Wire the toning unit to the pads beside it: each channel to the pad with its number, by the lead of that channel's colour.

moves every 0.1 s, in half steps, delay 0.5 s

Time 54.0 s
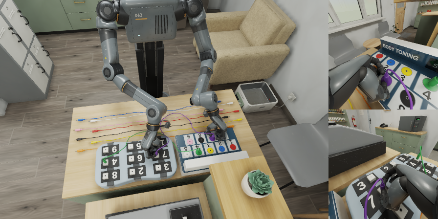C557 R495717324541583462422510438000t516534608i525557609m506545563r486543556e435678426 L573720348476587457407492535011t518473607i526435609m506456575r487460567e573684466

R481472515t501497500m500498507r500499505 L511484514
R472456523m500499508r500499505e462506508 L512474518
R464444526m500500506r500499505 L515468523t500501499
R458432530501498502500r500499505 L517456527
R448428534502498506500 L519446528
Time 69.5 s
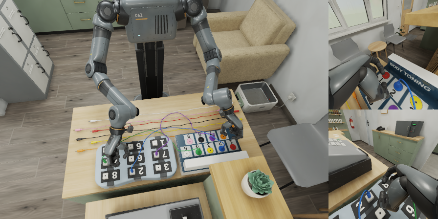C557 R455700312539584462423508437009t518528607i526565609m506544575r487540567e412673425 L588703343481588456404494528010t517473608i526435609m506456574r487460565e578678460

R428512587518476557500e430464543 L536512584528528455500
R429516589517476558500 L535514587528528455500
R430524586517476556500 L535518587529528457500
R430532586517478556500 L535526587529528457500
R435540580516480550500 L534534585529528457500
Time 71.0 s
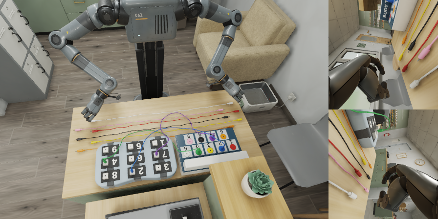C557 R399714378428568487495475403009t518528607i526565609m506544575r487540567e367653457 L618714412573568502474525593010t517472608i526435609m506456575r487460567e608650510

hold
hold
hold
R502520503 L497518499
R503540505498498501500 L494540499500498500500
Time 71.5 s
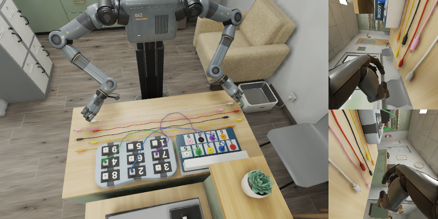C557 R396717380425564486498477403009t518528607i526565609m506544575r487540567e366653458 L619717415576564502478523595010t517472608i526435609m506456575r487460567e608649511

R502550503 L493550497
R502550503 L492548498
R502546503 L494544499499500498500
R501538502 L496538498
R501530502e508510495 L497530499e493516490
R501524502 L498524501
R500520500 L500520500
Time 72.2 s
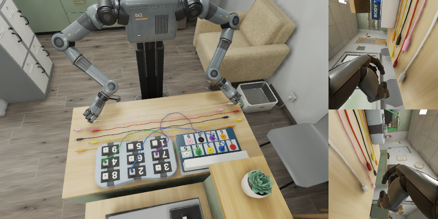C557 R397724380425564486498476403009t518528607i526565609m506544575r487540567e368657459 L619723414576564503477523594010t517472608i526435609m506456575r487460567e605655510

R500518500 L500518500
L500510500
Lt502500500
R499504498t501499501 L500506500
Rt501498501
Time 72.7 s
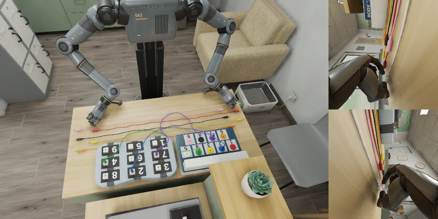C557 R397734381424564486498476403009t518528607i526565609m506544575r487540567e372662458 L618733414577564503477524594010t517472608i526435609m506456575r487460567e602661508

Rt501500501i500498500 Lt503498500i500503500
Rt501503501i499495501 L500504500t502496500i500505500
R497502499 L498502501
Rt501503500i499495500 Li499505500
Rt501502500i500495500 Li500505500
Rt501502500i500495500 Lt500499500i499505500
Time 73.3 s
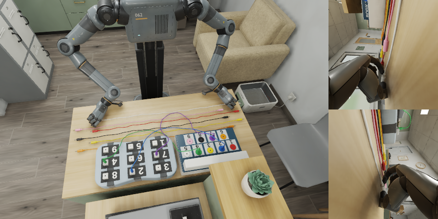C557 R397736381425564486498476403009t516529607i526565609m506544575r487540567e372663458 L618735414577564503477524594009t515472607i526435609m506456575r487460567e602663507

Rt500503500i499495500 Lt500498501i499505500
Rt500500499i500498499 Lt500497500i499506499
Rt501502498i500497497m500500498r500500498 Lt501500499i500502498
Rt501503498i500496497m500500497r500500497 Lt501497498i500504497m500500498r500500498
Rt501504498i500495498m500500497 Lm500500497r500500497
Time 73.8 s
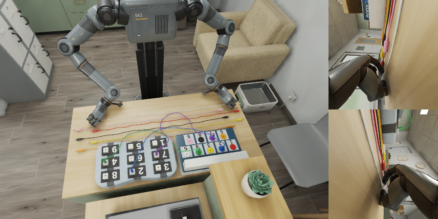C557 R397736380425564485498476403002t517533608i525559609m506544575r487540567e372663458 L618735414577564503477524594003t517468607i525441609m506456575r487460567e602663507

Rt501504498i500494498m500500497r500500497 L501502502t501496498i500504498m500500497
R499496503t501509496i499490495m500500497r500500497 L501494502t501491496i499509495m500500497r500500497
R499484503t502515493i499485491m500500497r500500497 L498480501t502485493i499514492m500500497r500500497
R502468499501500497500t503516493i499485490m500500497r500500497 L494460494498498504500t502487494i499512493m500500497r500500497
R504456495499502496500t503512496i499488493m500500497 L489446486495494510500t502492496i499508495m500500497r500500497
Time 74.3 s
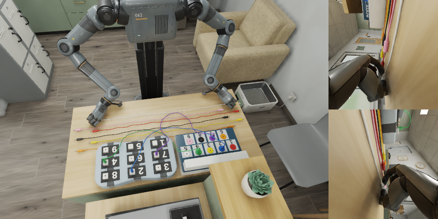C557 R397736380425564485498476403001t517533607i525558608m506544573r487541564e372663458 L618735414577564503477524594001t517467607i525443608m506456574r487460566e602663507

R514438489496506486500t502507498i499491496m500500497r500501497 L476428470490490518500t503494497i500507496m500500497e510482493
R524424482493510474500i499491495m500500497 L461416454484486527500m500500497r500499497e507492486
R531412475491512468500m500500497r500501498 L450408442480484532500m500500497e502504477
R535406473490514463500m500501498r500501499 L444410439480484535500m500500497e495518470
R541412468489516457500 L439420432477482539500m500499498r500499499e485534455
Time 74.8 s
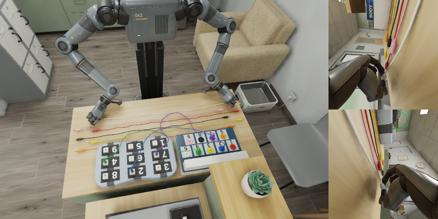C557 R397731381426565486498476403000t516534607i525557609m506544568r487541560e371661459 L617729413575566503475524594000t516466607i525443609m506456569r487460561e603660508

R551424465487518454500 L432434425476482540500e475548440
R555442460486518452500 L425450418474482541500t502493497r500499499e464556426
R555458457487518451500 L421466411473480544500t502491496i499509494e454556418
R557472456487518451500t503509496i499490493r500501499 L418484410475480545500t502489495i499511493e447552418
R558482457484518450500t503511495i499488492 L415492410473480544500t503487494i499512492e439546421
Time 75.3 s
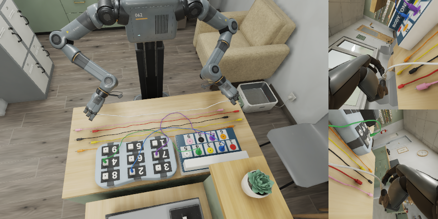C557 R406709375445583487480472406000t516534607i525557610m506545564r487542557e367653458 L603706399553585499455529584001t517466607i525443609m506456564r487459558e604660504

R558490457484518450500t504513494i499486491 L416498411473480544500t503486493i499514491e433540427
R558496457486518449500t504514493i499485489 L418500410472480545500t504484492i499515490e430532433
R559500459486518449500t504516492i499483488 L418502410472480545500e431526438
R559502459486518452500t504517491i499483487e543540489 L415502410473480544500t505483491i499517489e430518440
R559504459486518452500e544538491 L417502413472480542500e429512446
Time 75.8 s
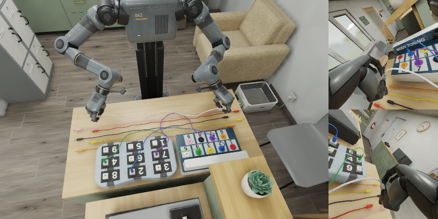C557 R423697363486597481452477415000t516534607i525557610m506545564r486543556e372660454 L581697375516597483429523566001t516466607i525443609m506455563r486457556e593674483

R559502459486518452500e548538493 L422502417474482541500e433506453
R551502465487516458500 L435502430479486533500
R541502471491512468500 L456500450484490523500
R530500480493508478500t505516492i499483488 L473500470490492514500
R520498490494504487500t504511495i499487491m500500499 L485500484494496509500t505483492
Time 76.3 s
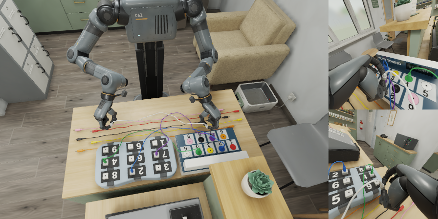C557 R440696351526591468431495428000t516534607i525557610m506545564r486543556e383673450 L557697349481589459412503547000t516466607i525443609m506455563r486457556e574682464

R507500496497502492500t503507497i499491494 L493500493496498505500t504488494i499513492r500499499
R502500499 Lt503492497i499509495m500500499
R500500500500500500500
hold
Lr500500501
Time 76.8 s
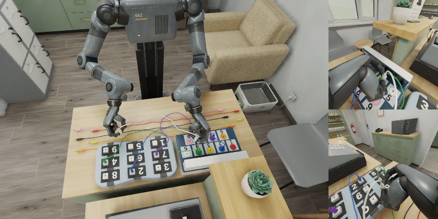C557 R453696342548576456424512437000t516534607i525557610m506545564r486543556e394681448 L542697334467576444408488538000t516466607i525443609m506455563r486457556e560682454

hold
R503500498 L498500497
R518502488 L488504482
R531508478 L478508469
R533522474 L475520466
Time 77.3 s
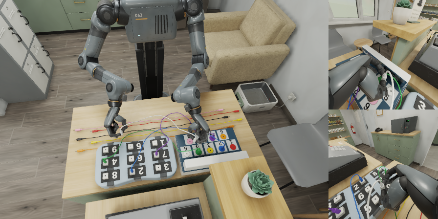C557 R453696342550574455423513437000t516534607i525557610m506545563r486543556e395681448 L542697333466574442408487537001t516466607i525443609m506455562r486457556e559683454

R528532477 L480532470e495484477
R515540490 L490542485e505490490
R504546499 L499544498t502489496i499511494m500500501e509496499
R499536503 L501536504t502491496i499510494e507500503
R499526503 L501526502
R500516500 L500518500i499510494
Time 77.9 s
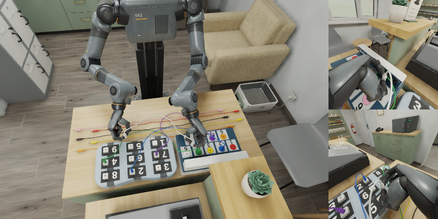C557 R459698338550574455423513437000t516534607i525557610m506545563r486543556e400682444 L538699327466574443408487537001t516466607i525443609m506455562r486457556e555680449

R500508500 L500510500t503490496
R500504500
Lt503488495i499512493
L501500502t504486494i499514491
Lt504485493i499516490
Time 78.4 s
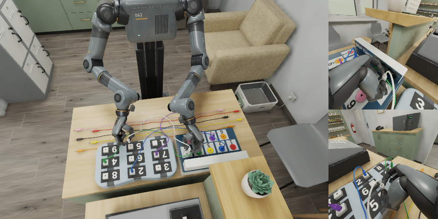C557 R461708336550574455423513437000t516534607i525557610m506545563r486543556e402683445 L536709325466574442408487537000t516466607i525444610m506455563r486457556e556679448

Lt505483491i499517488
Lt505481490i499519487
R500500500 L500502500
R505508497 L497510499t504485493i499515490
R507514493 L492516498t504488495i499513492r500500499
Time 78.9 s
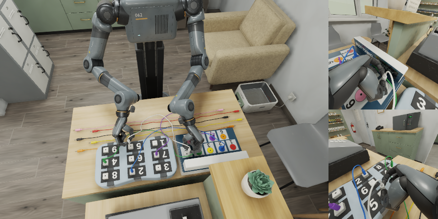C557 R461710336550574455423513437000t516534607i525557610m506545563r486543556e402684445 L536711326466574443408487537000t515466608i525443610m506455563r486457556e556679448

R507512493e502498492 L492514495t504486493i499515490
R504508495 L497510495t505484492i499516489
R501510497 L498508497t505483491i499518488
R500510500 L500510500t505481490i498519486r500500501
R501508502 L500510500
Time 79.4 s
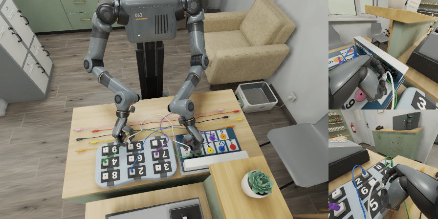C557 R461710336550574455423513437000t516534607i525557610m506545563r486543556e403684445 L536712325466574443408487537000t515465608i525444610m506455563r486457556e556679448

R500508500 L500510500
R502506499 L500510500
R502506499
R502506499t503509497i499489492m500500501
Rt503510496i499487491 L502512499
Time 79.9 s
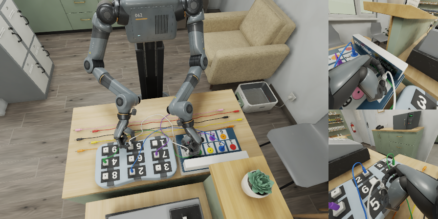C557 R462713335550574455423513437000t516534607i525557610m506545563r486543556e404684444 L535714325466574442408487537000t515465608i525444611m506455563r486457556e555679447

Rt504512495i499486490
Rt504514493i499485489
Rt504517492i499482487
R502508499
hold
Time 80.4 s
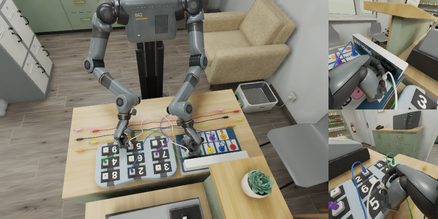C557 R462714335550574455423513437001t517534607i525557609m506545563r486543556e404684444 L535715325466574442408487537000t514465608i525444611m506455563r486457557e554679447

R500510500
R503510501
hold
hold
L500504500
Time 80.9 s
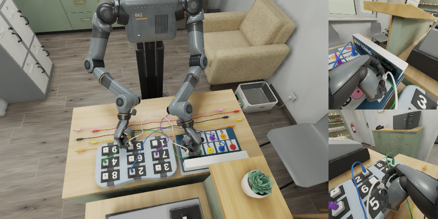C557 R462714335550574455423513437000t517534607i525557609m506545564r486543556e404684444 L535715325466574442408487537000t514465608i525444610m506455563r486457557e554679447

L501496502
L502492499
L502492499
L498496501t506483491i499518487
Lt505487494i499514491m500500499r500500499
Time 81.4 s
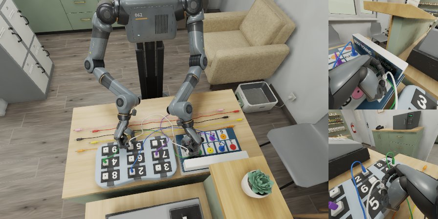C557 R462715335550574455423513437000t516534607i525557609m506545564r486543556e404684445 L535715325466574442408487537000t514465608i525444610m506455563r486457557e554679447

L498504501t504491496i499511493
L498508501
L498510501
L499510498m500500501
Lt504489495i499512492r500500501
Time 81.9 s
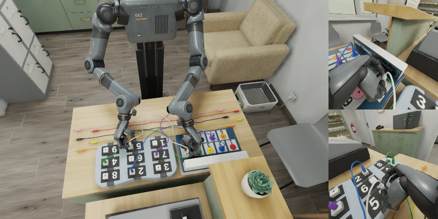C557 R462715335550574455423513437000t516534607i525557609m506545564r486543556e404684445 L535713325466574443408487537000t514465608i525444611m506455563r486457557e554679448

Lt504487494i499514491
Lt504485493i499516490
Lt505483491i499517488
Lt505481490i498519486
L500508500
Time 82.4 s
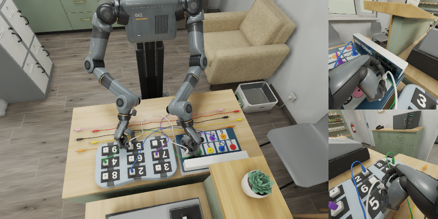C557 R462715335550574455423513437000t516534607i525557609m506545564r486543556e404684445 L535715325466574442408487537000t515466608i525444611m506455563r486457556e554680448

hold
L501508502
hold
hold
L502502499
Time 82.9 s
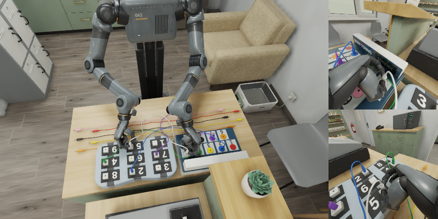C557 R462715335550574455423513437000t516534607i525557609m506545564r486543556e404684445 L535715325466574442408487537000t515465608i525444611m506455563r486457557e554680448

L500496500
L500492500
L502492499
L504494495t505485492i499516489
L507498493t504489495i499512492m500500499r500500499
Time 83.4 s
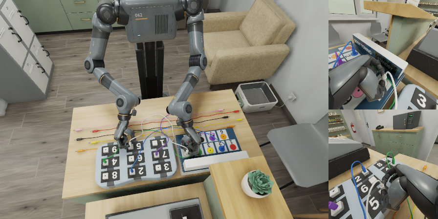C557 R462715335550574455423513437000t516534607i525557609m506545564r486543556e404684445 L535715325466574442408487537000t514465608i525444611m506455563r486457557e554680448

L504504495t504491496i499511493
L502508496
L499508498
L500508500
hold
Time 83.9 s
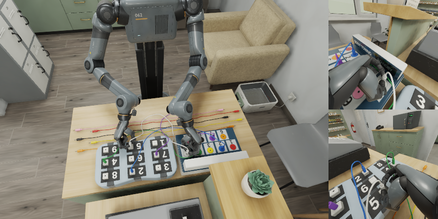C557 R462715335550574455423513437000t516534607i525557609m506545564r486543556e404684445 L535713325466574443408486537000t514465608i525444611m506455563r486457557e554679447

Lt504489496i499512493m500500501r500500501
Lt504488494i499513491
Lt504486493i499515490
Lt505483491i499517488
L501500502t505481490i499519487
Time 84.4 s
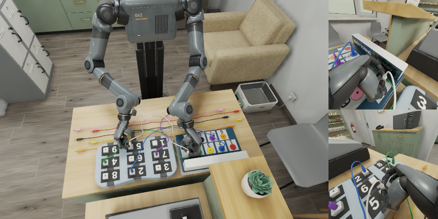C557 R462715335550574455423513437000t516534607i525557609m506545564r486543556e404684445 L535715324466574442408487537000t515465608i525444611m506455562r486457556e554679447

L501496502i498519486
L502492499t505482491i499518488
L502492499t505487494i499514491m500500499r500500499
L499494503t504491496i499511493
L500500507e510502505
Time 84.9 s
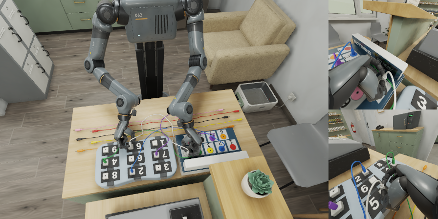C557 R462715335550574455423513437000t516534607i525557609m506545564r486543556e404684445 L535715324466574442408487537000t515465608i525444610m506455563r486457557e554679447

L502506506
L501510502m500500501
L498510501
L498510501t503489495r500500501
Lt504487494i499513491
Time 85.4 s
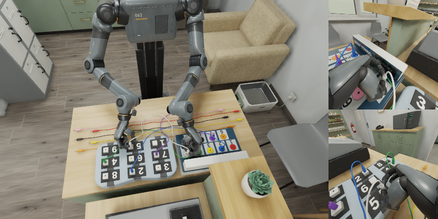C557 R462715335550574455423513437000t516534607i525557609m506545564r486543556e404684445 L535713325466574442408486537000t515465608i525444611m506455563r486457556e554679447

L502506499t504486493i499515490
L502506499t505484492i499517489
Lt505482490i499518487
Lt505481490i498519486
L502502499
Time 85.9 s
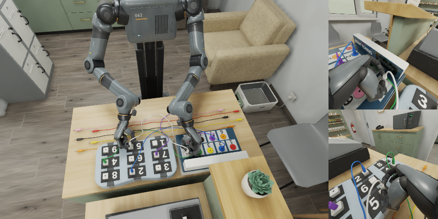C557 R462715335550574455423513437000t516534607i525557609m506545564r486543556e404684445 L535715325466574442408487537000t515465608i525444611m506455563r486457556e555680448

L502496499
L502494499
L500492500
R501506502 L498494497t505485492i499516489
L496500493t504489495i499512492m500500499r500500499
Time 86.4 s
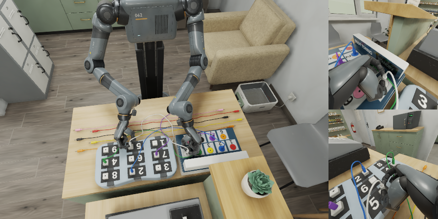C557 R462715335550574455423513437000t516534607i525557609m506545564r486543556e404684445 L535715325466574442408487537000t515465608i525444611m506455563r486457557e555680448

L496504493t504491496i499511493
Rt506517492 L498508497
L502510499
L502510499
hold
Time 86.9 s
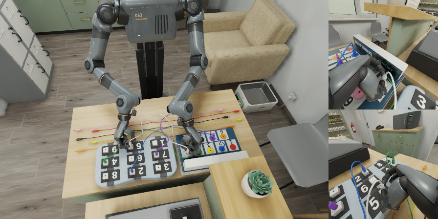C557 R462715335550574455423513437000t516534607i525557609m506545564r486543556e404684445 L535713325466574443408487537000t514465608i525444611m506455563r486457557e555679448

L501504502t503489495i499512493m500500501r500500501
Lt503490495i499511493
hold
hold
L502504499
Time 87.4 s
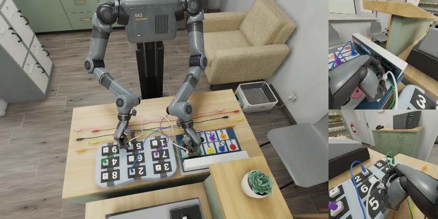C557 R462715335550574455423513437000t517534608i525557609m506545564r486543556e404684445 L534715324466574442408487537000t515466608i525444611m506455562r486457556e554679447

hold
L500504500t504489495
Lt504487494i499513491
Lt504486493i499515490
Lt505484492i499516489
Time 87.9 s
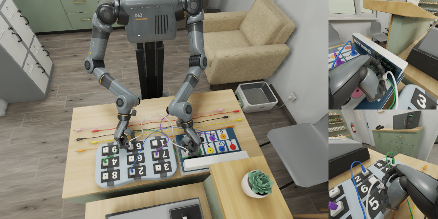C557 R462715335550574455423513437001t517534608i525557609m506545564r486543556e404684445 L535715324466574443408487537000t515466608i525444611m506455563r486457557e554679447

Lt505481490i498519486
Rt505518490i499481486 L503508501t505479489i498520485
R501508502 L504514502503500498500
R501510502502500503500 L504516502510500493500e507488488
R503510501505500504500 L504516502515500490500e510478479
R503510501508500509500 L506512501515500490500e502480477
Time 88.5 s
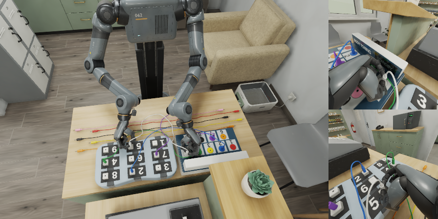C557 R462715335550574455423513437001t517534608i525557609m506545564r486543556e404684445 L535715324466574442408487537000t515466608i525444611m506455563r486457557e554679447

R503508501511500514500 L506512501517498489500
R503508501513500516500 L504510502522498486500
R501508502513500516500 L504508502523500485500
L504508502515500490500
hold
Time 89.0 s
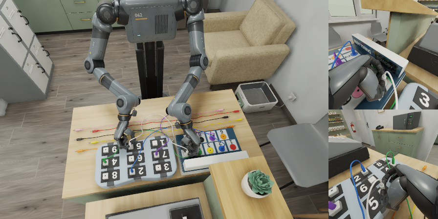C557 R462716335549575456423513437001t517534608i525557609m506545564r486543556e404684444 L534717325469579447408489537000t514465608i525444611m506455563r486457557e555677445

R499508503503500501500
hold
Rt503521489i498480484 L504510502t506477486i498522483
R501512502501500497500t504522488i499479483 L503514501499500503500t507476485i498523481
R499518503498500497500t504523487 L503520501496500505500t507475485i498524481
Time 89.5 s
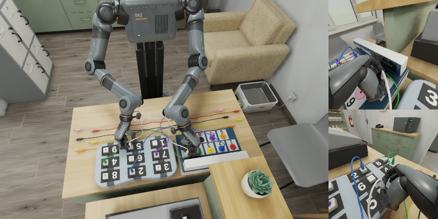C557 R462716335540584462422509438001t518533608i525557609m506545564r486543556e406682440 L535717325478589459407493536000t514465608i525444610m506455563r486457557e551672439

R499522503 L503524501496498505500
R500526500 L504528499
R502528499 L504532499
R502530499 L503532498
R502526499
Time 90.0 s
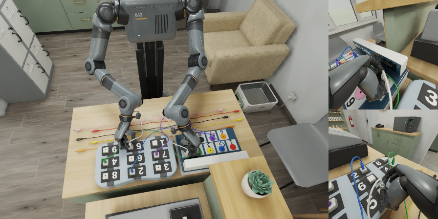C557 R462716335541583462422509438001t518534608i525557609m506545564r486543556e406683440 L535717325477588458407493536000t514465608i525444610m506455563r486457557e551672439

hold
hold
R502514499t503521488i498479484 L502518499t506476486i498523482
R502508499t503520489i498480485 L502508499t506477487i498522483
R503500501 L502502499t506478487
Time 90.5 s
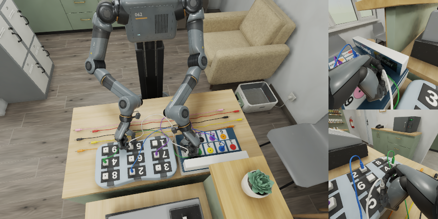C557 R461717335541582460422509438001t518534607i525557609m506545564r486543556e406683441 L535718325476587456407493535000t514465608i525444610m506455563r486457557e551673440

R503496501t503520490i499481486 L503498501i498522484
Rt503519490 L503496501i498521484
R501496502t503518491i499482487
R501496502500500500500t503513494i499486491m500500499
Rt502509496i499489493r500500499
R501498502t502508497i499491495 L502498499t506479488i498520485r500501500
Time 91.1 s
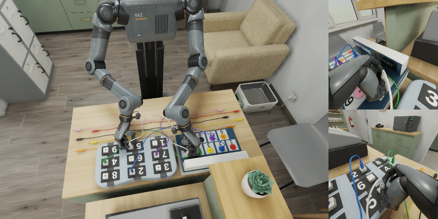C557 R461717335541583462422510438001t518534608i525557609m506545564r486543556e406683441 L535718325476587457407492535000t514465608i525444610m506455563r486457557e551673440

R501504502t501503499i500497498r500500501e493496497 L500504500t505485492i499514489m500501502r500502502
R501508502t500499500i500501500m500500501r500500501e494498499 L500508500t504497497i500502495m500502507r500501505
Rt500498500i500501500 Lt503505499i501493498m500500508r500503507
R500504500t500497500i500502500 L502504499t503507500i501491499m500499507r500502507
R500500500t500497500i500502500 L502500499t502507501i501491501m500500505r500501505
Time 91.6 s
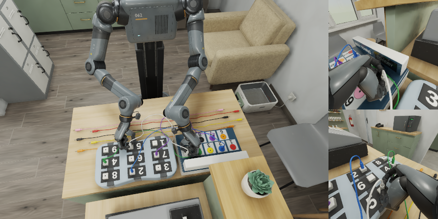C557 R461717335541583462422510438000t517534608i525557609m506545563r486543556e406683441 L535718325476587457407492535000t514466608i525444611m506455563r486457557e552673440

R498494501t500495500i501507500m500500502r500499501 L503494501i501494501
R491484508t500497500m500499505r500499505 L508484512t500501500i500496500
R481472515i500504500m500498507r500499505 L514472522i500498500m500500501r500500501
R475458521m500499507r500499505 L521456529500500500500e537508521
R470448524m500500506r500499505 L526446536t500499500
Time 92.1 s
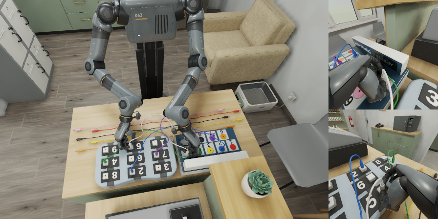C557 R461718335541583462422510438004t517532608i525559609m506545564r486543556e406683440 L535719325476587457407492535007t517470607i525437608m506456572r487460565e551673440

R464436528501500502500r500499504 L529434541502500499500i500500501
R456428531502498506500r500499503e457482511 L535430546504502495500i500501500
R437440531505490523500r500499502e443468508 L546442560511510483500i500502500
R418460532511482538500e437458510 L559464572519518471500i500502500
R411482532513480546500e437452513 L567484581526522459500
